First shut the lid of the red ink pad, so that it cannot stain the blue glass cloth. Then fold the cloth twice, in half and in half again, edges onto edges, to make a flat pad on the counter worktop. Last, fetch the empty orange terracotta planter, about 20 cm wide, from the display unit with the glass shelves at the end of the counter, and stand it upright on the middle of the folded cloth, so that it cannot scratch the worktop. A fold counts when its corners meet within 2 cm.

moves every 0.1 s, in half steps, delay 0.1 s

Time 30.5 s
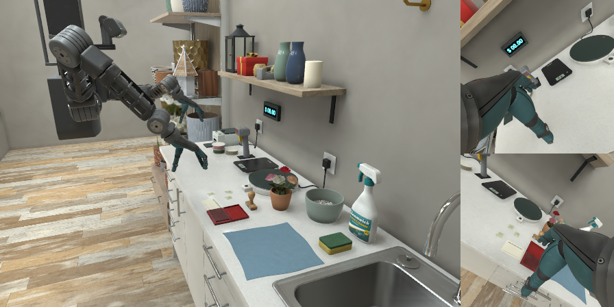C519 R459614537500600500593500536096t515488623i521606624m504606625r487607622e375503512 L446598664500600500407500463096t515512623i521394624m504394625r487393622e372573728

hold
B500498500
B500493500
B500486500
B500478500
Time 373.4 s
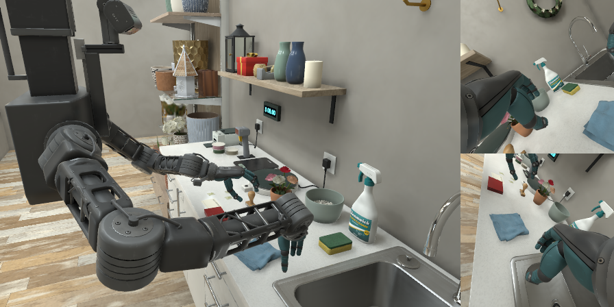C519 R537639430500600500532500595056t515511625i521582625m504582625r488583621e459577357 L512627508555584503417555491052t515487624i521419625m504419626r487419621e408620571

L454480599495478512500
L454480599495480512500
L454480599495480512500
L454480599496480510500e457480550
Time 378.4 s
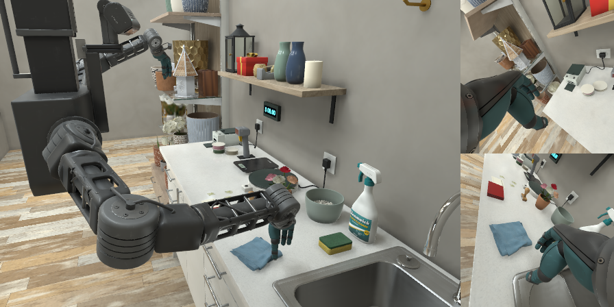C519 R532639444500600500532501595056t515511625i521582625m504582625r488583621e454577371 L413542685502600509487509401052t515487624i521419625m504419626r487419621e333532620

B500542500
B500546500
B500549500
B500552500
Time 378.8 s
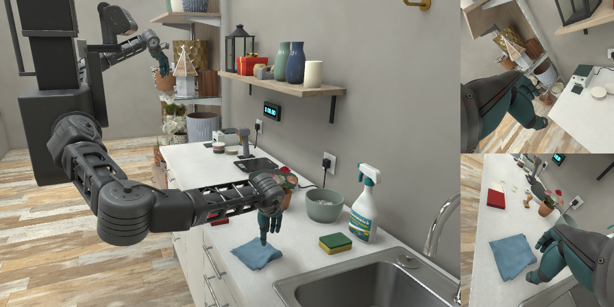C519 R525639460500600499532501595056t515511625i521582625m504582625r488583621e447577388 L407542702502600509487509401052t515487624i521419625m504419626r487419621e326532637

B500555500
B500559500
B500562500
B500564500
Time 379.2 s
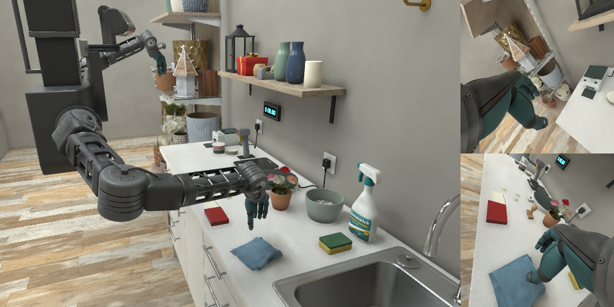C519 R517639482500600499532501595056t515511625i521582625m504582625r488583621e439577410 L398542724502600509487509401052t515487624i521419625m504419626r487419621e318532659

B500566500
B499568500
B499570500
B500572500
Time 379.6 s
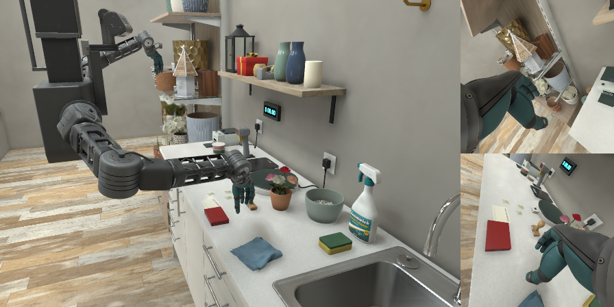C519 R507639509500600500532500595056t515511625i521582625m504582625r488583621e429577436 L388542750502600509487509401052t515487624i521419625m504419626r487419621e308532685

B501573500
B500574500
B499575500
B500577500
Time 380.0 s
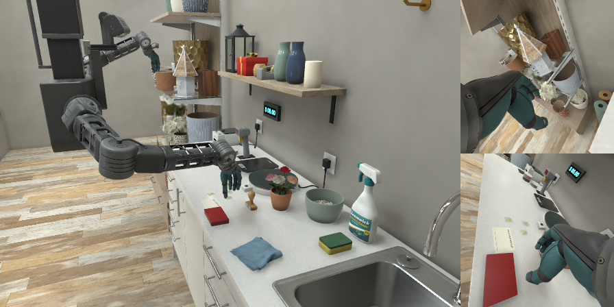C519 R496639538500600500532500595056t515511625i521582625m504582625r488583621e417577465 L377542779502600509487509401052t515487624i521419625m504419626r487419621e296532714

B500577500
B500577500
B500577500
B500577500
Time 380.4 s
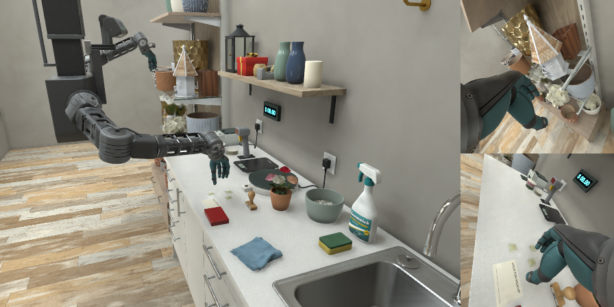C519 R483639568500600500532501595056t515511625i521582625m504582625r488583621e406577496 L365542810502600509487509401052t515487624i521419625m504419626r487419621e285532745

B500577500
B500576500
B500575500
B500574500
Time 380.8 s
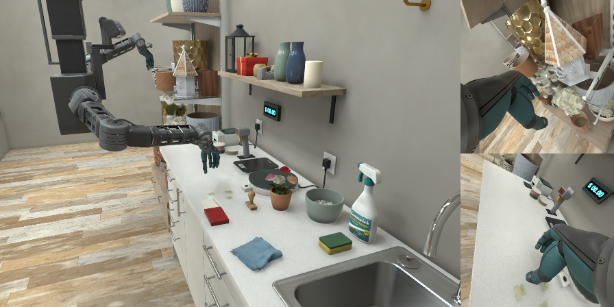C519 R472639599500600500532500595056t515511625i521582625m504582625r488583621e394577527 L353542841502600509487509401052t515487624i521419625m504419626r487419621e273532776

B500573500
B500571500
B500569500
B500567500
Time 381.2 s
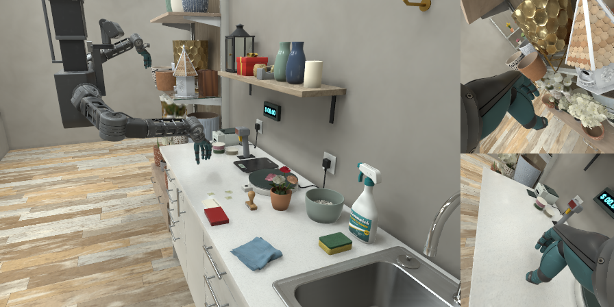C519 R460639628500600500532500595056t515511625i521582625m504582625r488583621e382577556 L341542870502600509487509401052t515487624i521419625m504419626r487419621e261532805

B500565500
B500563500
B500560500
B500557500
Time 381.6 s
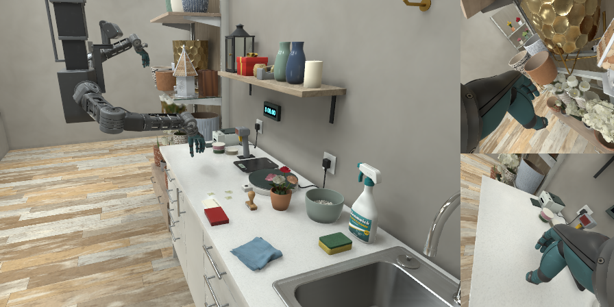C519 R450639655500600500532501595056t515511625i521582625m504582625r488583621e372577582 L331542896502600509487509401052t515487624i521419625m504419626r487419621e251532831

B500554500
B500551500
B500548500
B499544500
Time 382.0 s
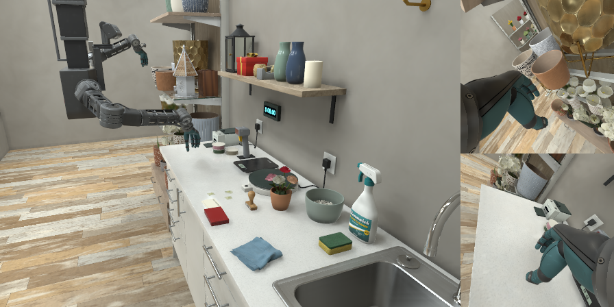C519 R442639676500600500532501595056t515511625i521582625m504582625r488583621e364577604 L323542918502600509487509401052t515487624i521419625m504419626r487419621e243532853

B499540500
B500537500
B501533500
B500529500
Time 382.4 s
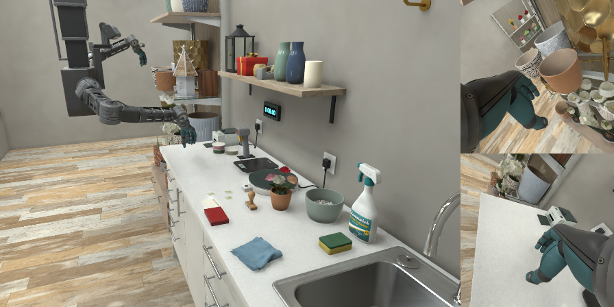C519 R435639693500600499532501595056t515511625i521582625m504582625r488583621e357577620 L316542934502600509487509401052t515487624i521419625m504419626r487419621e236532869

B500525500
B500521500
B500517500
B500513500
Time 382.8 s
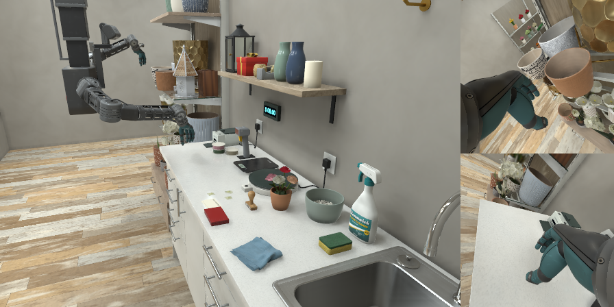C519 R431639703500600500532500595056t515511625i521582625m504582625r488583621e353577631 L313542945502600509487509401052t515487624i521419625m504419626r487419621e232532880

B500508500
hold
hold
L522504514
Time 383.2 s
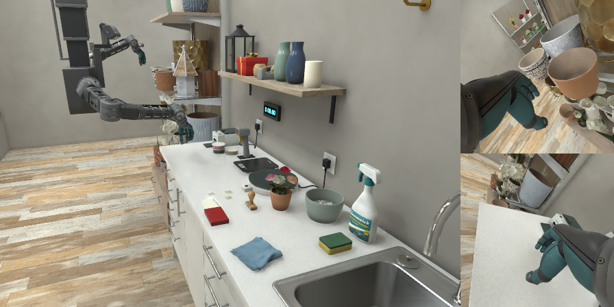C519 R430639707500600500532501595056t515511625i521582625m504582625r488583621e352577634 L311541949502600509487509401052t515487624i521419625m504419626r487419621e231532883

L546504533
L568506548
L579508555
L581512554504504498500
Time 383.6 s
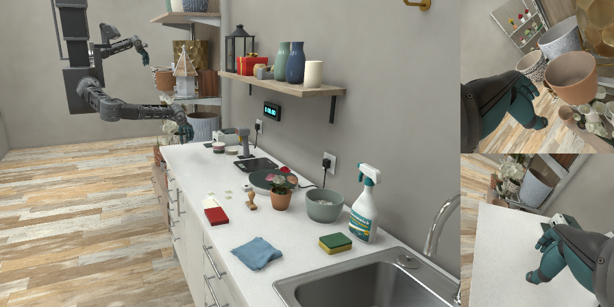C519 R430639707500600500532501595056t515511625i521582625m504582625r488583621e352577634 L319542954501600509487509401052t515487624i521419625m504419626r487419621e240525882

L569512546507510495500
L545512530511520494500
L526508518517526494500
L515508511521530492500
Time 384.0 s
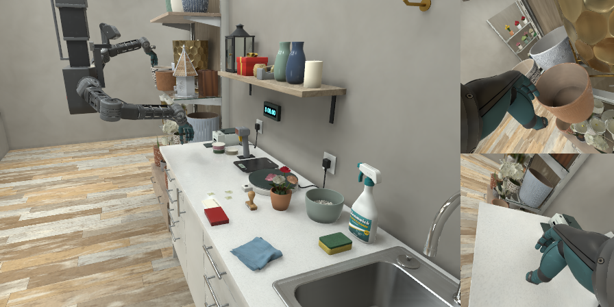C519 R430639707500600499532501595056t515511625i521582625m504582625r488583621e352577634 L334545964504599513480513403052t515487624i521419625m504419626r487419621e254522883

L512510508519532491500
L510512507519532491500
L510512507518530492500
L510512507518528492500
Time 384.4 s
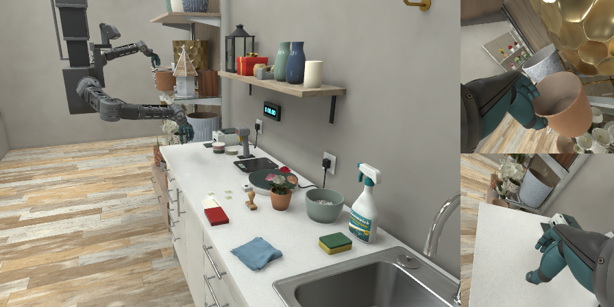C519 R430639707500600500532500595056t515511625i521582625m504582625r488583621e352577634 L337547966514596524460528413052t515487624i521419625m504419626r487419621e245529886

L509510505518526492500
L507508504514522494500
L506506503510516495500
hold
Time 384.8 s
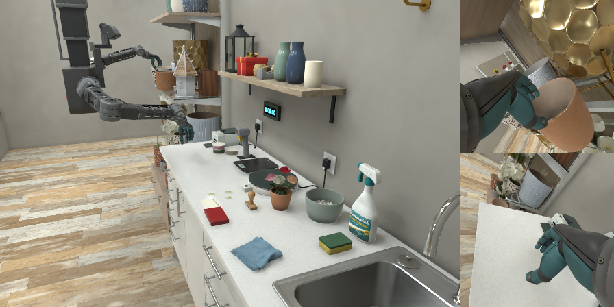C519 R430639707500600500532501595056t515511625i521582625m504582625r488583621e352577634 L340549967524592532446540426052t515487624i521419625m504419626r487419621e240538888

hold
L500500500500500500500
hold
L500504500
L497518497
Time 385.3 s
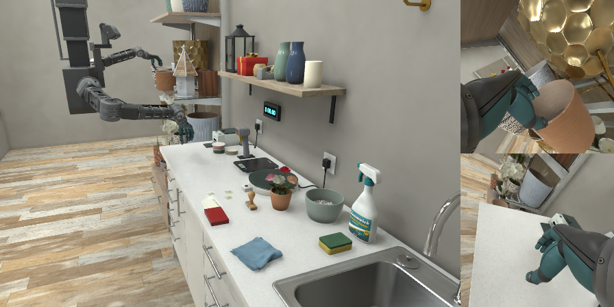C519 R430639707500600500532501595056t515511625i521582625m504582625r488583621e352577634 L340549968527590533444543429052t515487624i521419625m504419626r487419621e239540888

L497536494499502501500
L495554493
L496562496
L499566499
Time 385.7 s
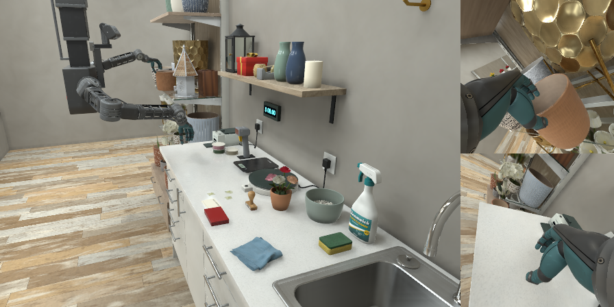C519 R430639707500600500532501595056t515511625i521582625m504582625r488583621e352577634 L339558967526591533443542429052t515487624i521419625m504419626r487419621e237546889

L501562499
L500550500
L500538500
L500520500
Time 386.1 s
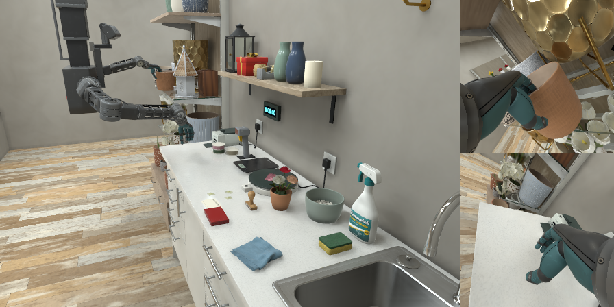C519 R430639707500600499532501595056t515511625i521582625m504582625r488583621e352577634 L339570966526591533443542429052t515487624i521419625m504419626r487419621e235556890

hold
hold
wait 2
Lt500495500i500505500m500506500r500505500
hold
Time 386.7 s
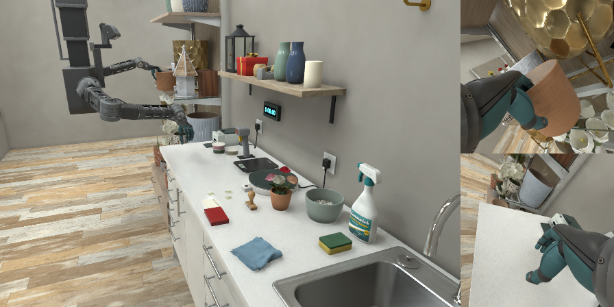C519 R430639707500600500532501595056t515511625i521582625m504582625r488583621e352577634 L339571966526591533443542429052t515487624i521419625m504419626r487419621e235558890

Lt500495500i500505500m500506500r500505500
Lt500496500i500505500m500506500r500505500
Lt500496500i500505500m500506500r500505500
Lt500496500i500505500m500506500r500505500
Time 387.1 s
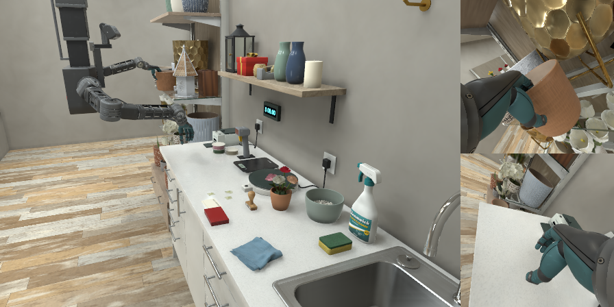C519 R430639707500600500532501595056t515511625i521582625m504582625r488583621e352577634 L339571966526591533443542429040t515481624i521426625m504427626r487425621e235558890

Lt500496500i500505500m500506500r500505500
Lt500496500i500505500m500506500r500505500
Lt500496500i500505500m500506500r500505500
Lt500495500i500505500m500506500r500505500
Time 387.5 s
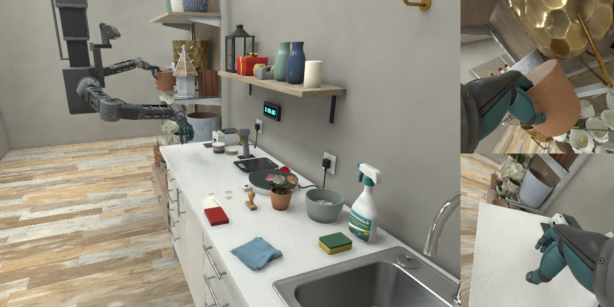C519 R430639707500600500532501595056t515511625i521582625m504582625r488583621e352577634 L339571966526591533443542429028t515476624i521432625m504435626r487432621e235558890

Lt500495500i500505500m500506500r500505500
Lt500495500i500505500m500506500r500505500
Lt500495500i500505500m500506500r500505500
Lt500495500i500505500m500506499r500505500
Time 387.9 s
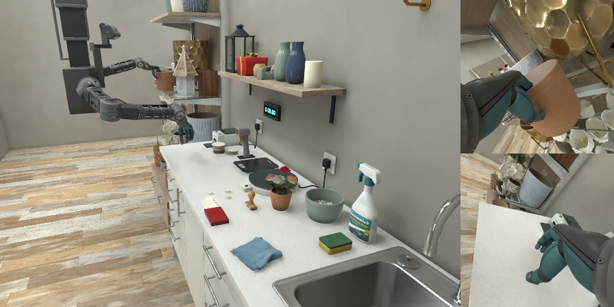C519 R430639707500600500532501595056t515511625i521582625m504582625r488583621e352577634 L339571966526591533443542429016t515471625i521438625m504442626r487438621e235558890

Lt500495500i500505500m500506499r501500500
Lt500495500i500506500m500502500r500499500
Li500506500
Lt500498499i500501499m501503499r500501500
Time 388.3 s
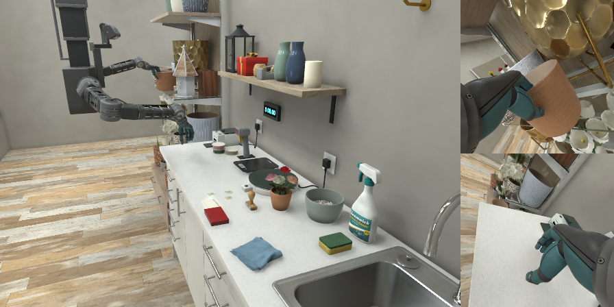C519 R430639707500600500532501595056t515511625i521582625m504582625r488583621e352577634 L339571966526591533443542429006t515466625i521444626m503446626r488439622e235558890

Lt501487495i500508496m501506497r500502499
Lt502475490i499514494m501509496r500504499
Lt503470486i499515493m501512494r500505498
Li499514494
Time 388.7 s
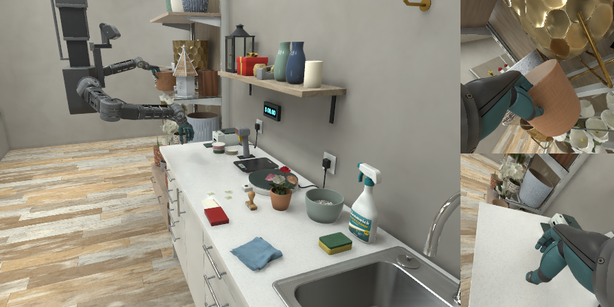C519 R430639707500600500532501595056t515511625i521582625m504582625r488583621e352577634 L339571966526591532443541429001t515463624i521447624m504447626r487440622e235557890

Lr501505498
Lm499512493
Lm499512493
L500498500
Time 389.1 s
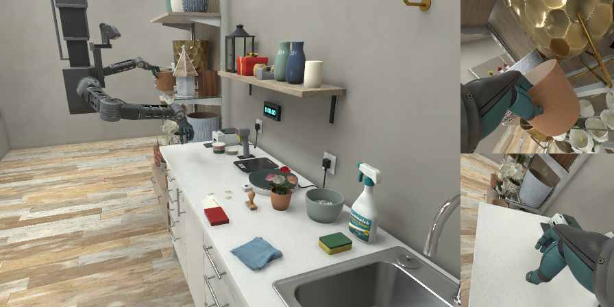C519 R430639707500600500532500595056t515511625i521582625m504582625r488583621e352577634 L339571966526591532443541429000t515462624i521448624m504447626r488440621e235557890

L497484500507498495500
L496466499511498491500
L491438492514502488500
L482416487516506488500
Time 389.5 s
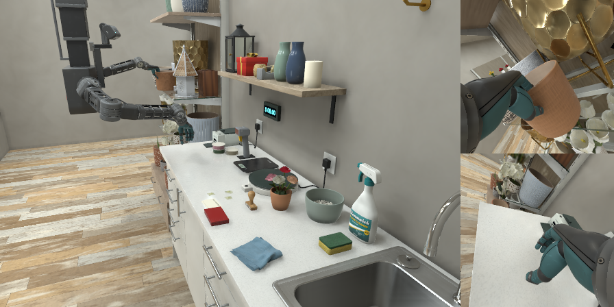C519 R430639706500600499532501595056t515511625i521582625m504582625r488583621e352578634 L339570966527590534444543429001t515464624i521448624m502449626r488442621e235560890

L465412476516514488500t506467486i499510496m502507496r500500501
L450432466512520489500
L440456462508526491500t508463484i499508497m502505497r500501500
L436478461508530494500r500503499e499588477
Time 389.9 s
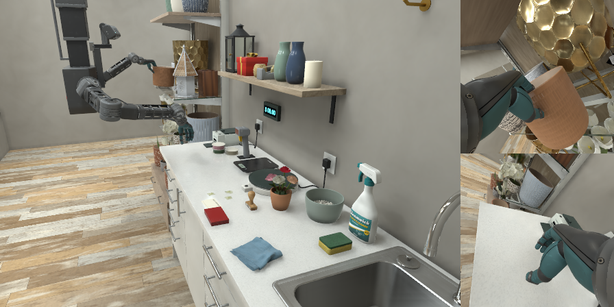C519 R430639706500600499532501595056t515511625i521582625m504582625r488583621e352577634 L332556961535586536440550438004t513470625i521450623m503451625r488442622e235575889

L436486458507532495500e493574475
L437488456505532494500e495562476
L440486456504532493500e498552479
L442486453504532493500e499544480
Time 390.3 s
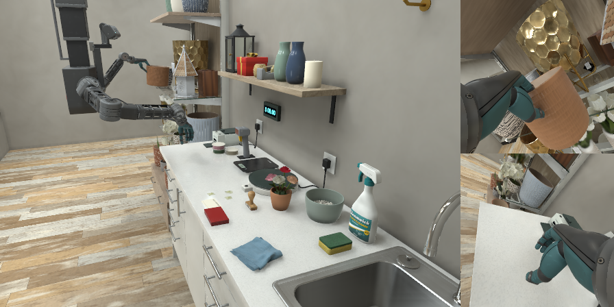C519 R430639706500600499532501595056t515511625i521582625m504582625r488583621e352577634 L319555952543586528428551453005t514470625i521449624m505451625r488442621e234589885

L453486444504532496500t508463484
L468488431503534494500
L489490417503534494500
L504490406502532491500
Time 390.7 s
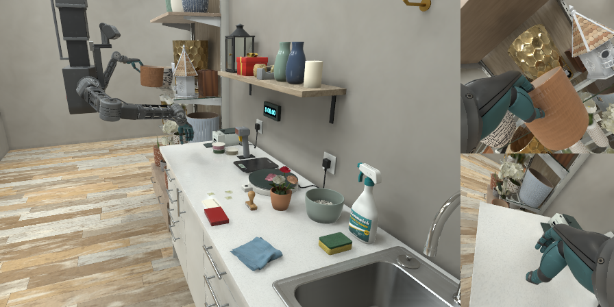C519 R430639706500600499532501595056t515511625i521582625m504582625r488583621e352577634 L309554940548586517419551470005t514470625i521448624m505451625r488443621e234596882

L511490402502532491500
L512490400501532493500
L511488405501532493500
L513490412501530493500e504522490
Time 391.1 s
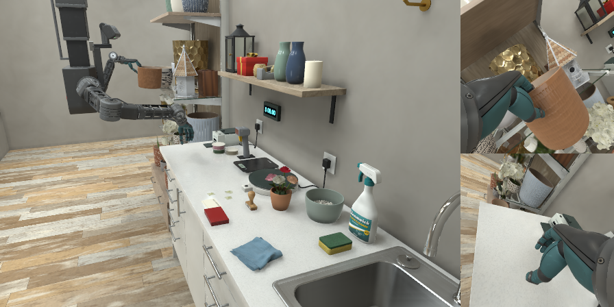C519 R430639706500600499532501595056t515511625i521582625m504582625r488583621e352577634 L310554919551586507415551489006t515470625i521448624m505451625r488443621e236601880

L511490429500524492500t508462483m500504497e501520490
L506490449498516493500
L503490473498510493500
hold
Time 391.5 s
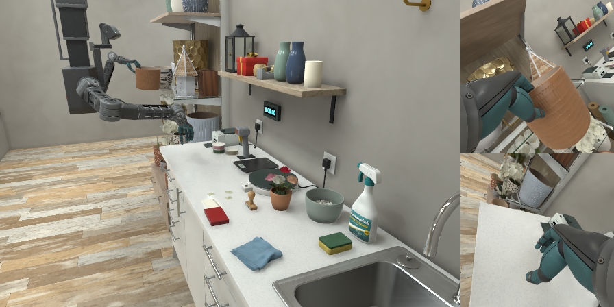C519 R430639706500600499532501595056t515511625i521582625m504582625r488583621e352577634 L312554903551586498414551504006t515470625i521448624m505450625r488442622e236603879

hold
L500490503498500490500i499509497m500504498
L500490500499500489500
L500492500499500489500
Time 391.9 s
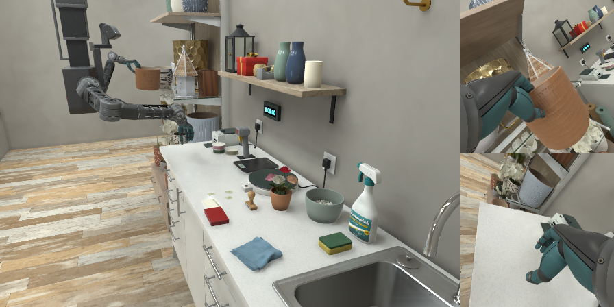C519 R430639706500600499532501595056t515511625i521582625m504582625r488583621e352577634 L312554902551586497414552505006t515470625i520448624m505451624r488443621e236603879

hold
hold
L499490501500500492500 B500499500
B500495500
